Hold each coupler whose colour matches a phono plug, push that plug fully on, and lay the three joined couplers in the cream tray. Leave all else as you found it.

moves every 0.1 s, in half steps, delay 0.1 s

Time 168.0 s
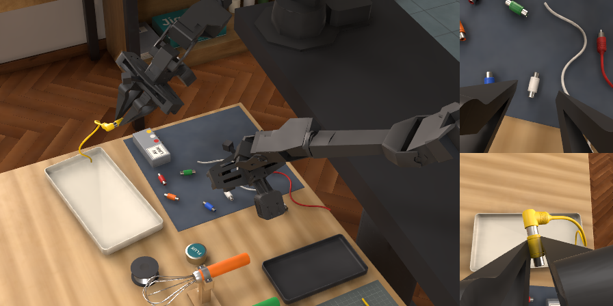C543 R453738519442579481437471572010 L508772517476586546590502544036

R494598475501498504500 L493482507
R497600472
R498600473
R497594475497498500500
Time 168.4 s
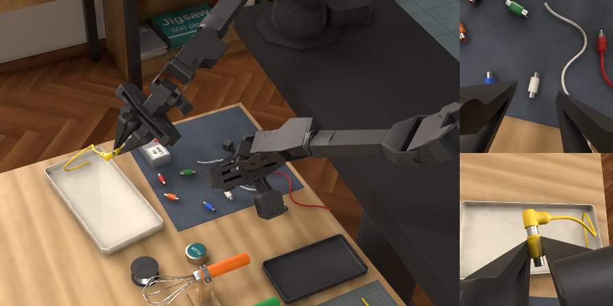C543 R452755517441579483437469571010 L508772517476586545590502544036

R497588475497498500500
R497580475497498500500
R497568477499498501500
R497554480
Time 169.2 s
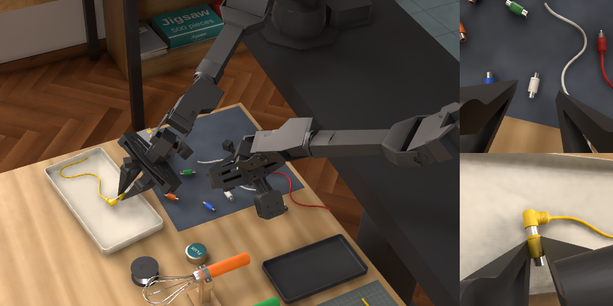C543 R452781514443581485436469570010 L508772517476586545590502544036

hold
hold
hold
R496484490496498501510
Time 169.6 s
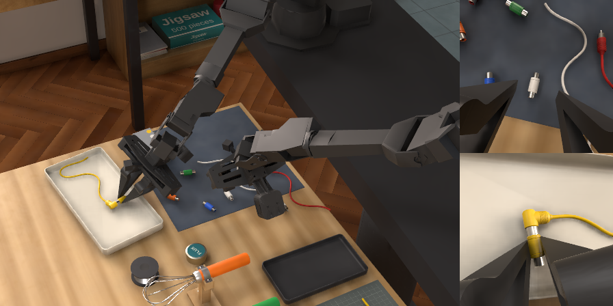C543 R452783514443581484436469570010 L508772517476586545590502544036

R496484490496498501509
hold
hold
R499478490
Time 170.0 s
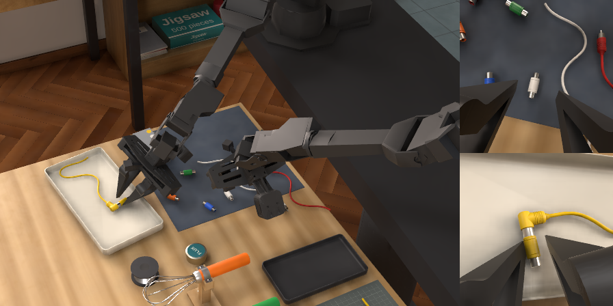C543 R452783514443581484436469570019 L508772517476586545590502544036

R500446486493500504500
R503412483489502506500
R511386486
R518364490
R523350500490502504500
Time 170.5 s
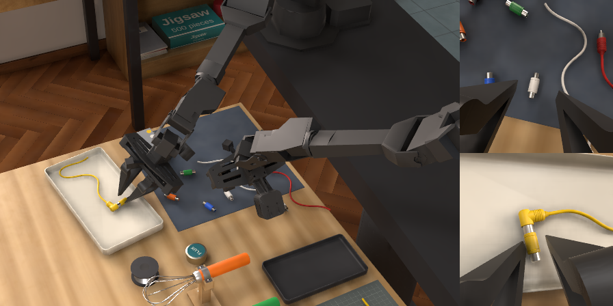C543 R453781514443581484436469570019 L508772517476586545590502544036

R528354517490504501500
R534368542493508499500
R538382566494512494500
R544394589494516492500
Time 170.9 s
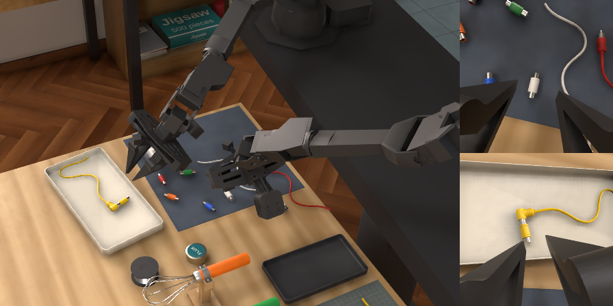C543 R458768519444582486437470572019 L508772517476586545590502544036

R550404600494518492500
R560408599491520492500
R571412590491518492517
R588416573489514492500
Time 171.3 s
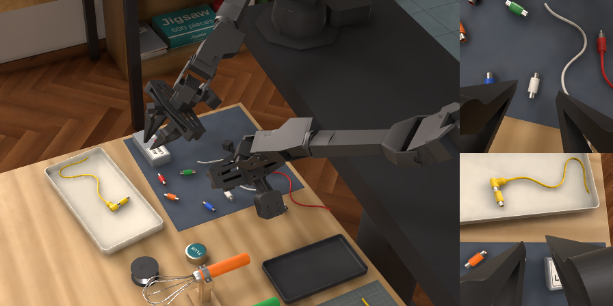C543 R467761535449586492443473578020 L508772517476586545590502544036

R603422558486512492500
R615428546484510493500
R620434538484508493500
R623442524484502493500
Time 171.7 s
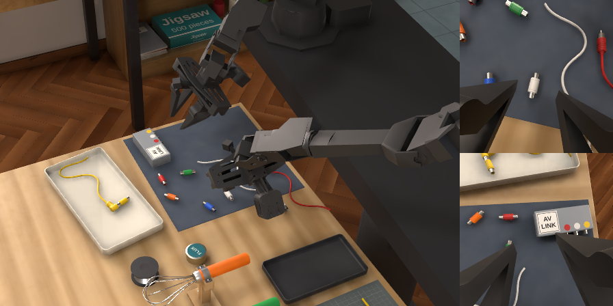C543 R482755545454589493448479583036 L508772517476586546590502544036

R624448505483498494500
R623450478482494493500
R623456456480492494500
R619474446483490494500
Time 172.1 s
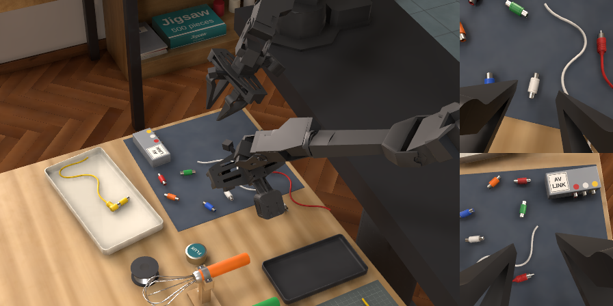C543 R498752547458590490447485584036 L508772517476586546590502544036

R614492447489490494500
R595496456490492496500
R572496464493492496500
R544494473
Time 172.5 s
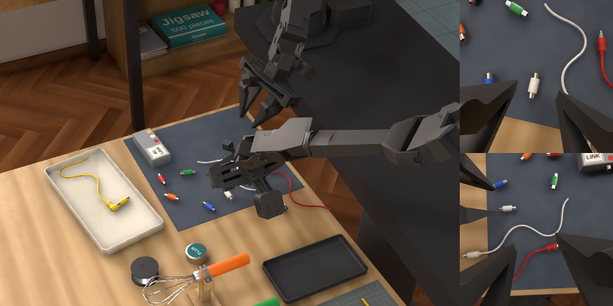C543 R517752540462591483443492582036 L508772517476586546590502544036

hold
hold
hold
L492488509501500504488
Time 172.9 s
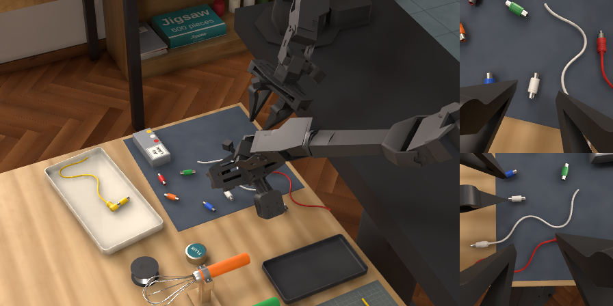C543 R521753538463591482441493581036 L508772517476586546590502544036

L490494513504500504500
L487504516
L486512517
L486520517
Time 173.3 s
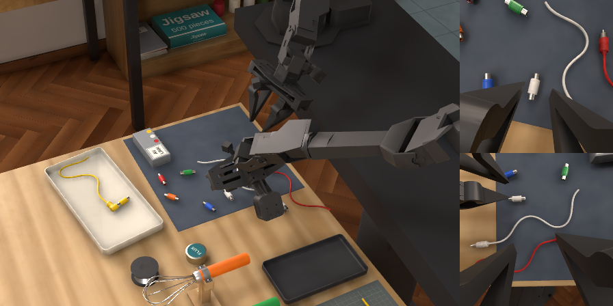C543 R521753538463591481441493581036 L507774518476586546590501544024

L486522517504500507500
L486516517
L487508516
L489498514
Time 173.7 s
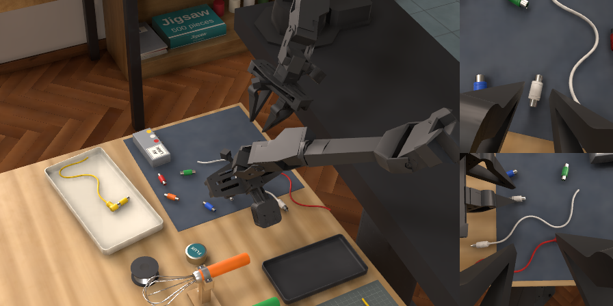C543 R521753538463591481441493581036 L507780519475585546590502544024

hold
hold
hold
L493486510503500503500
L493492510500500503500
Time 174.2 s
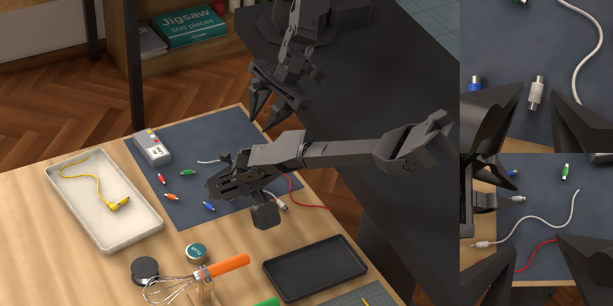C543 R521753538463591481441493581036 L507781519475585546590502544024

L492498511
L492502511
L490500510
L492496509
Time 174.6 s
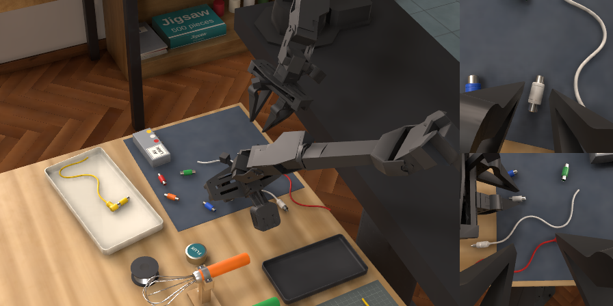C543 R521753538463591481441493581036 L506783519475586546590502544024

hold
L490486510503500503476
hold
L492486509
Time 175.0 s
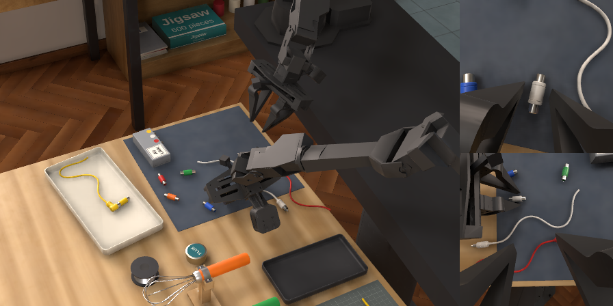C543 R521753538463591481441493581036 L506784519476586545590502544018

hold
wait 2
R500488489493506499500 L489452506504500507500
R500490486490512496500 L484418504506500508500
R499492484486522492500 L486392503
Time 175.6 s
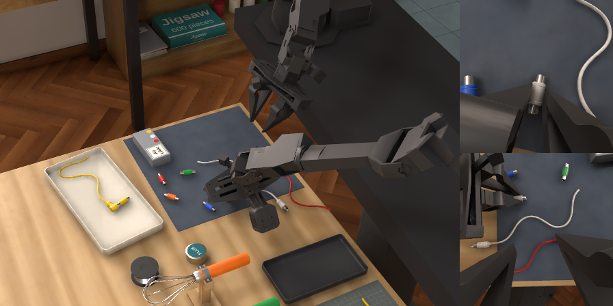C543 R521753538463591481442493582036 L506784520476586546590502544010

R500494483483530489500 L486366497
R499496482480538486500 L494354483507506513500
R499496482479544485500 L506360463506512514500
R499496482479546482500 L521376436504518518500
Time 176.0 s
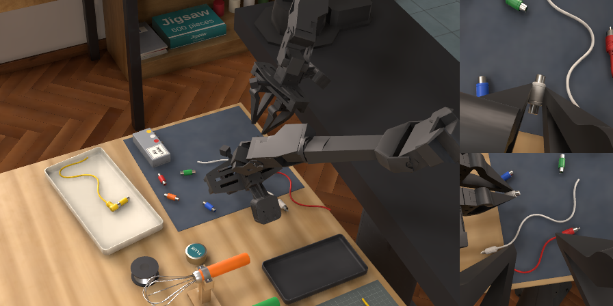C543 R521754537466592481456502590036 L507776518477586546591502542010

R501494482479546482500 L534390415503522520500
R501494482479546482500 L543400399503524523500
R500494480479546482500 L546406394504524527500
R500496480479546482500 L549410391504524530500
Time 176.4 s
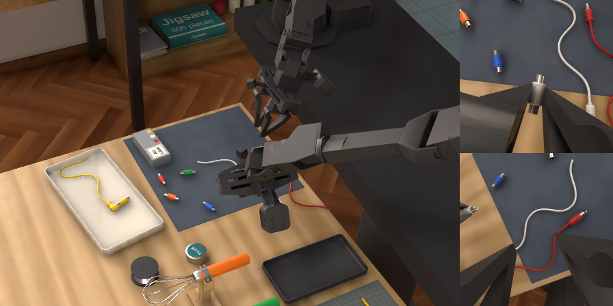C543 R522755536469593481478512597036 L513768507479585548595506531010

R500496480480546483500 L552414394504522533500
R500496480482548482500 L553418398503524537500
R501496479482548482500 L553424404500524542500
R500494477482548482500 L553428406499524547500
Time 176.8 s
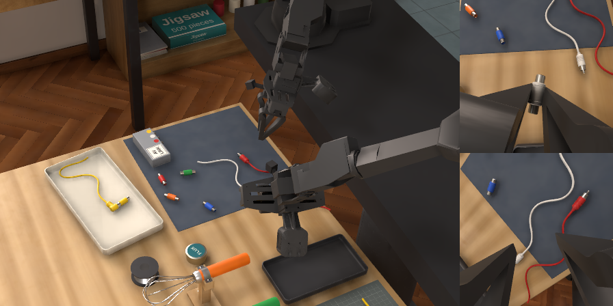C543 R523756535474594481505521598036 L523762491476582551597518516010

R500494477482546482500 L553432409495522548500
R499494479482546482500 L549434419495520548500
R500494480483548483500 L545438429492518548500
R500494480484548482500 L538444442489520548500
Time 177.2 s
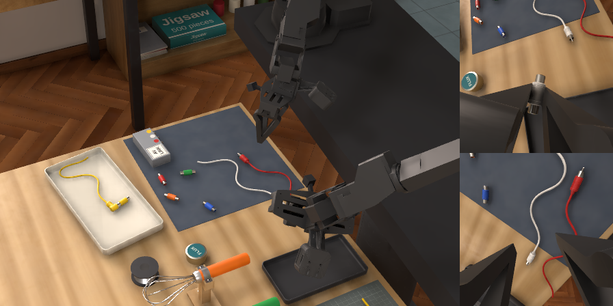C543 R523758533479596480535527590036 L533756476466577553591542498010

R500494480484548482500 L534448452486520545500
R500494480484548482500 L528452460485518544500
R500494480484548482500 L524454465485516541500
R500492480484548482500 L520460472487514535500
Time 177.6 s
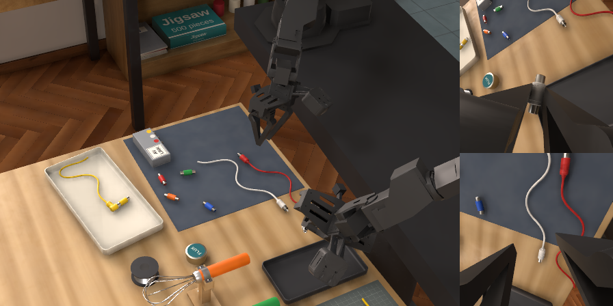C543 R524759532483596479560527576036 L539752469456573552579559483010

R500492480486546483500 L514464477490510527500
R499490482489534486500 L506470486494504520500
hold
hold
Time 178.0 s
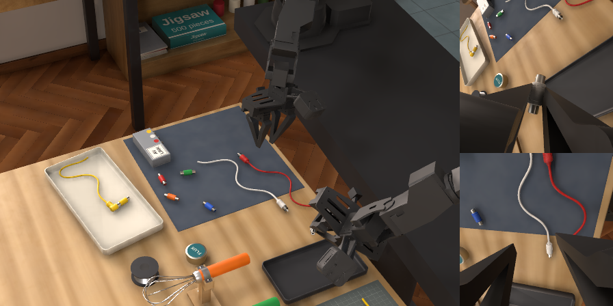C543 R525760531486597479576524560036 L542750466452571551571566475010

hold
R496490484491516494500
R497492483490530490500
R499494479487542484500
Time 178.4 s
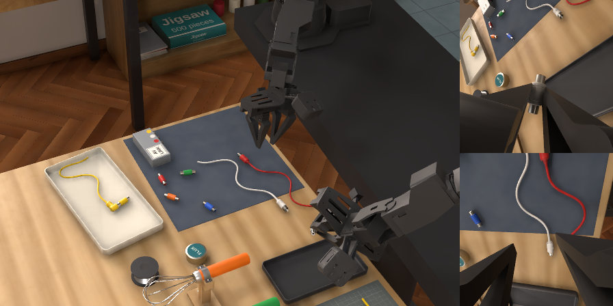C543 R525760530488597478580523555036 L542750465451571551570567475010

R499492479487548482500
R499492479487548482500
R499492479489548480500
R499494479490548482500
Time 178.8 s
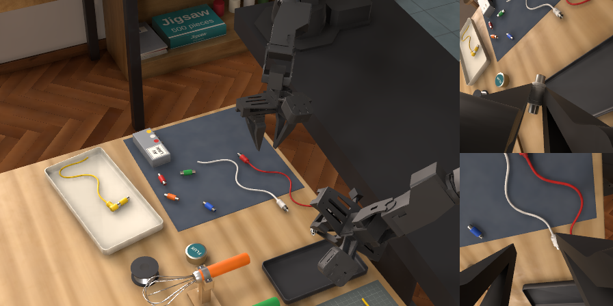C543 R525761529491597477592517535036 L542750465451571551570567475010

R499494479490548482500
R499494479490548482500
R500494480489548480500
R500492480489548480500
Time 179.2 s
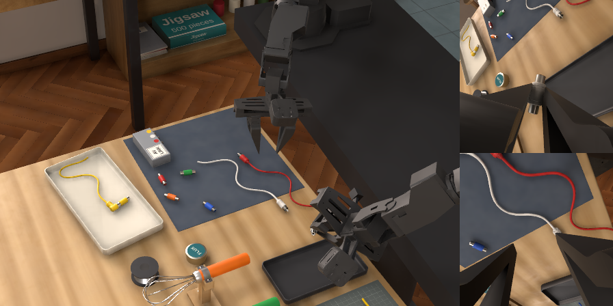C543 R526762528495597476600506506036 L542750465451571551570567475010

R499492479491550480500
R500494480491550480500
R500494480491548480500
R500494480491548480500
